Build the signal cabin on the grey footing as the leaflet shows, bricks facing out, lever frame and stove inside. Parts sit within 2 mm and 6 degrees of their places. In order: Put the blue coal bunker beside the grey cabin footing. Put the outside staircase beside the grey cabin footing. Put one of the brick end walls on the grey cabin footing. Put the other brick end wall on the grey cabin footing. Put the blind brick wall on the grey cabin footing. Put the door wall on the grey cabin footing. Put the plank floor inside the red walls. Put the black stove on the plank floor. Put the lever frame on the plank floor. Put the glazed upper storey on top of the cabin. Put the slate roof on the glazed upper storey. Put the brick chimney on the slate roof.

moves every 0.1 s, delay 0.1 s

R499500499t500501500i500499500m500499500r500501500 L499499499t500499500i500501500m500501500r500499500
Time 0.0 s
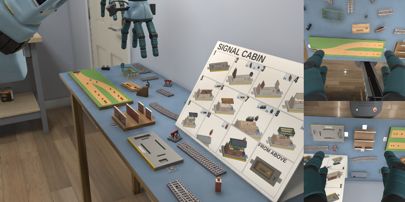C522 R491546470500600500450500587112t519434631i519566631m481566631r481434631e479484394 L461533568500600500550500413112t519566631i519434631m481434631r481566631e385491570

R500499498t500512500i500488500m500488500r500512500 L493499502t500488500i500512500m500512500r500488500
R501499497 L484500507
R503499494t500511500i500489500m500489500r500511500 L470501515t500489500i500511500m500511500r500489500
R503500493t500510499i500490499m500490499r500510499 L457501522500499500500t500489500i500511500m500511500r500489500
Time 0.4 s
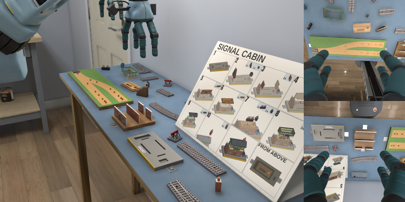C522 R492546469500600500450500587095t519445631i519556632m481556632r481444632e479484394 L458533569500600500550500413096t519555631i519444631m481444631r481556631e384491571

R505500490t500511500i500490500m500490500r500510500 L445502528t500489500i500511500m500511500r500489500
R506500489t500511500i500489500m500489500r500511500 L437503532t500489500i500511500m500511500r500489500
R508500486t500512500i500489500m500489500r500511500 L433506535500499501500t500489500i500511500m500511500r500489500
R510500484t500512500i500489500m500489500r500511500 L431507536500498501500t500489500i500511500m500511500r500489500
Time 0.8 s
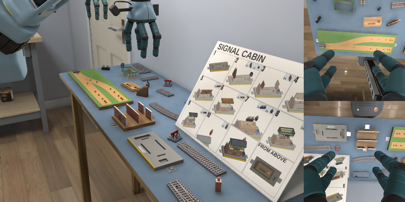C522 R494546466500600500450500587072t519457631i519545631m481545631r481455631e479485391 L441534579501600500550500414072t519543631i519455631m481455631r481545631e368496576

R512501482t500512500i500489500m500489500r500511500 L431509535t500489500i500511500m500511500r500489500
R514501481t500512500i500489500m500489500r500511500 L431510535500498501500t500489500i500511500m500511500r500489500
R515501479t500512500i500488500m500488500r500512500 L431512535t500495500i500511500m500511500r500489500
R515502477t500505500i500488500m500488500r500512500 L431513535500498501500t500495500i500505500m500505500r500495500
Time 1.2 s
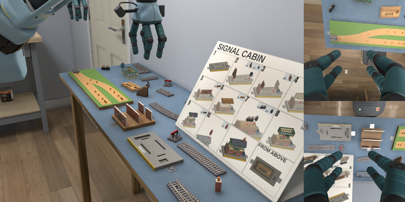C522 R498546460500600500450500587045t519471631i519533632m481533632r481467632e479487386 L418537591501600500552499415047t519530631i519467632m481467632r481533632e349507577

R514502479t500505500i500494500m500494500r500506500 L440512530t500498499i500502499m500502499
R511502483i500494500m500494500r500506500 L455510522t500493498i500507498m500507498r500493498
R508501488t500505499i500495499m500495499r500505499 L468507515t500499500i500502500m500502500r500498500
R506501490t500508498i500489497m500489497r500511497e500503498 L475506512501499502500e488505494
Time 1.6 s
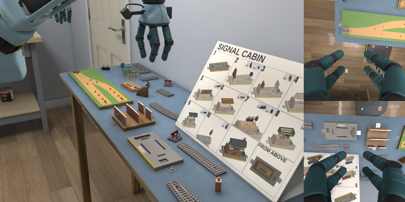C522 R502547454500600500450500587030t519478631i519524632m481524632r481476632e479490381 L399541601502600499553499415036t519525630i519473631m481473631r481527631e336519574

R505501491t500500499i500499500m500499500r500501500 L477505511
R505501491t500498500 L476505511
R507501488t500496501e501509493 L468506515
R511502484e501512490 L455511522500499500500
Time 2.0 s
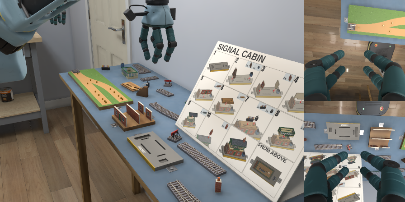C522 R505547451500600500450500587025t519480630i519520631m481520631r481480631e478491379 L392543606500600500554500416037t519526631i519473631m481473631r481527631e332521572

R514503480 L443516529500498500500
R515503478 L436520533e474504482
R514504479 L434522534500498501500e475495482
R513504480 L433522534501498501500e477488483
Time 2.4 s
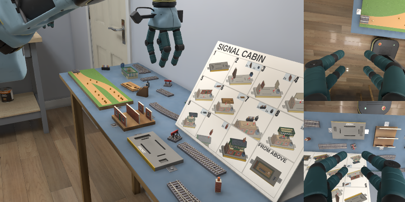C522 R509548445500600500450500587027t519478631i519522631m481522631r481478631e478495376 L373549616501600499555499417037t519526631i519473631m481473631r481527632e324524567

R511505482 L434523534e483490486
R510506484 L435526533502498501500e489494491
R508507487 L437531532
R507507490 L439537531501498501500
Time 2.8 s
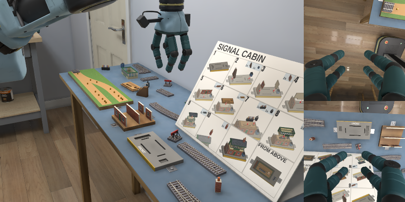C522 R513550440500600500450500587027t519478631i519522631m481522631r481478631e477498372 L352558627500600499557499418037t519526631i519473631m481473631r481527632e318521562

R505506492e501508497 L443544529
R503506494e501508497 L449551526
R502504496e501508497 L457556521502499500500
R501503497 L466558517502498501500
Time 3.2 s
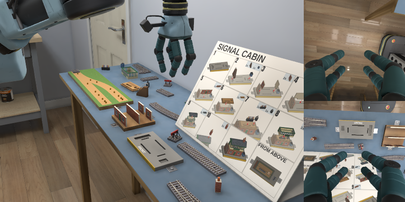C522 R515552437500600500450500587027t519478631i519522631m481522631r481478631e477501371 L333573637501600498558498419037t519526631i519473631m481473631r481527632e319521562

R500501498 L475554512
L483545508
L490531504
hold
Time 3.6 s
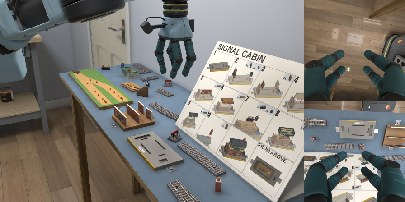C522 R515553437500600500451500587027t519478631i519522631m481522631r481478631e477502371 L325591642500600499559499420037t519526631i519473631m481473631r481527632e323523566

hold
hold
L500500499
hold
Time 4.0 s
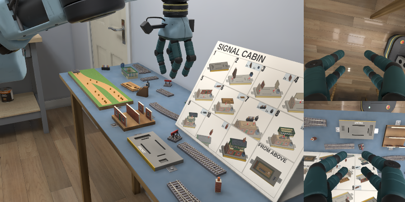C522 R515553437500600500451500587027t519478631i519522631m481522631r481478631e477502370 L325593642500600500560500420037t519526631i519473631m481473631r481527632e324523567

hold
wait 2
L500498498
R499500497
L499498498
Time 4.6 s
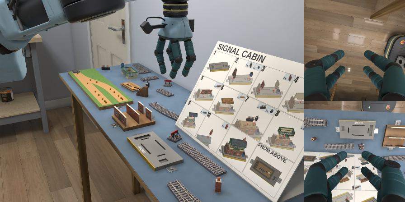C522 R515553437500600500450500587027t519478631i519522631m481522631r481478631e477502371 L325593642500600500560500420037t519526631i519473631m481473631r481527632e324523567

L499498498
hold
hold
hold
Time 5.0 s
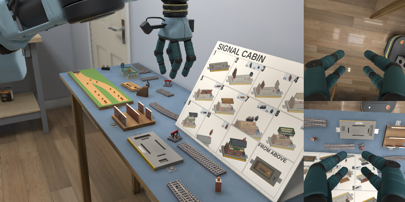C522 R515553437500600500451500587027t519478631i519522631m481522631r481478631e477502370 L325593642500600500559500420037t519526631i519473631m481473631r481527632e324523567

B501500497
B503501487
B506501473
B510501459
B513502447
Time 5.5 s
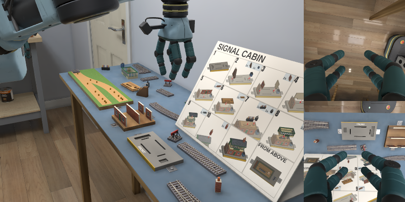C522 R515553432500600500454500589027t519478631i519522631m481522631r481478631e475502367 L333593645500600500556500417037t519526631i519473631m481473631r481527632e329523570

R502500498 B515503438
B517502431
B518502426
B519502424
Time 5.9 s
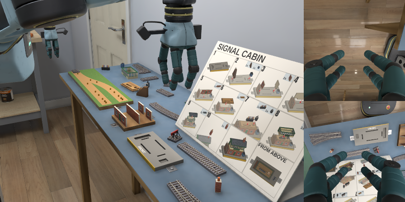C522 R515553413500600500470500595027t519478631i519522631m481522631r481478631e464502356 L373593654500600500541500409037t519526631i519473631m481473631r481527632e356523580

B518502426
B517502431
B515502439
B512502449
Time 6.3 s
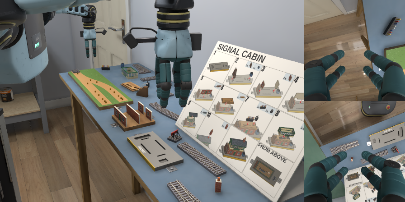C522 R510553388500600500492500600027t519478631i519522631m481522631r481478631e447502344 L423593654499600500520500402037t519526631i519473631m481473631r481527632e391523586

B509502461
B506501474
B503500488
hold
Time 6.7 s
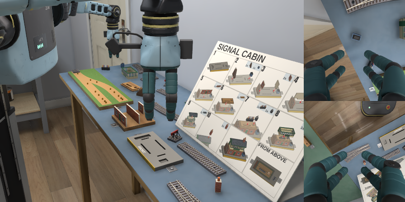C522 R504553375500600500504500600027t519478631i519522631m481522631r481478631e436502339 L451593650499600500508500400037t519526631i519473631m481473631r481527632e410523587

R498500499
hold
hold
hold
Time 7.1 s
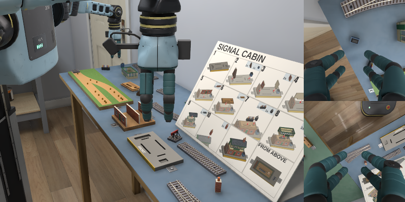C522 R504553375500600500504500600027t519478631i519522631m481522631r481478631e436502339 L452593650500600500508500400037t519526631i519473631m481473631r481527632e411523586

hold
hold
L503501500500508500500
L507504500500515500500
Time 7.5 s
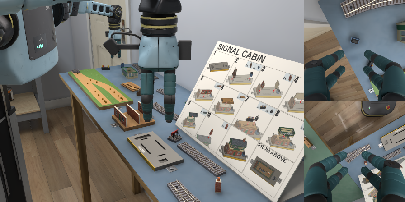C522 R504553375500600500504500600027t519478631i519522631m481522631r481478631e436502339 L452593650500600500507500400037t519526631i519473631m481473631r481527632e411523586

L509508500500521500500
L507510500500522500500
L504507500500516499500
hold
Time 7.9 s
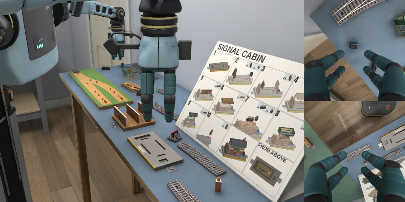C522 R504553375500600500504500600027t519478631i519522631m481522631r481478631e436502339 L455596650500600500485500401037t519526631i519473631m481473631r481527632e415523587

L499500499
L498500499500501500500
hold
L499499499
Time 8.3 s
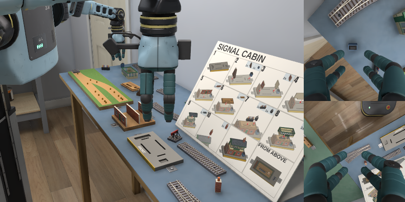C522 R504553375500600500504500600027t519478631i519522631m481522631r481478631e436502339 L455597650500600500480500402037t519526631i519473631m481473631r481527632e416524587

hold
L500504499
L500513500
L500521501
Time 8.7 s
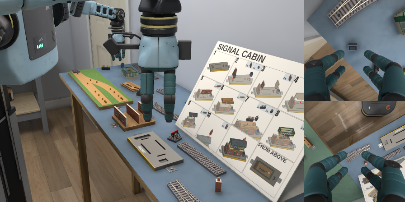C522 R504553375500600500504500600027t519478631i519522631m481522631r481478631e436502339 L455598650500600500480500402037t519526631i519473631m481473631r481527632e416524587

L500523502
L500519502501500500500
hold
hold
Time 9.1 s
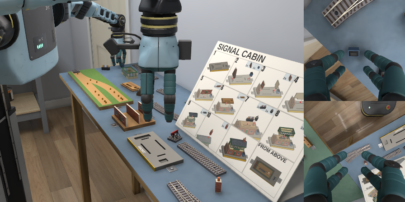C522 R504553375500600500504500600027t519478631i519522631m481522631r481478631e436502339 L455605651500600500480500402037t519526631i519473631m481473631r481527632e422525586

hold
hold
hold
Lt500494500i500506500m500506500r500494500
hold
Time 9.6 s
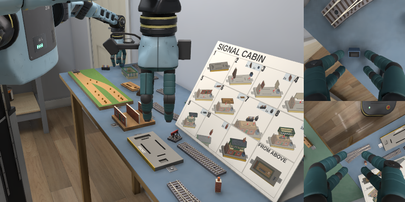C522 R504553375500600500504500600027t519478631i519522631m481522631r481478631e436502339 L455605651500600500480500402037t519526631i519473631m481473631r481527632e423525586

Li500506500m500506500r500494500
Lt500494500i500506500m500506500r500494500
Lt500494500i500506500m500506500r500494500
Lt500494500i500506500m500506500r500494500
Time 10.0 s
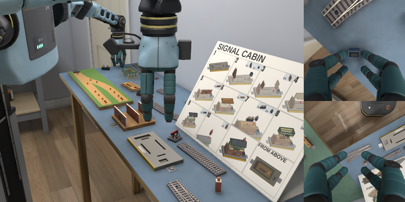C522 R504553375500600500504500600027t519478631i519522631m481522631r481478631e436502339 L455605651500600500480500402025t519520631i519479631m481479631r481521632e423525586

Lt500497500i500503500m500506500r500494500
Lt500500499i500501499m500506499r500494499
Lm500506499r500494499
Lm500506500r500494500
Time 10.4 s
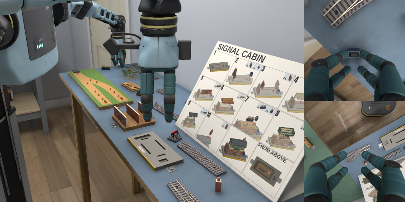C522 R504553375500600500504500600027t519478631i519522631m481522631r481478631e436502339 L455605651500600500480500402020t519517632i519481632m481486631r481514631e423525586

Lr500495500
Lm500504500r500496500
L499499499i500501500m500505500r500495500
Lt500497499i500505498m500504498r500496498
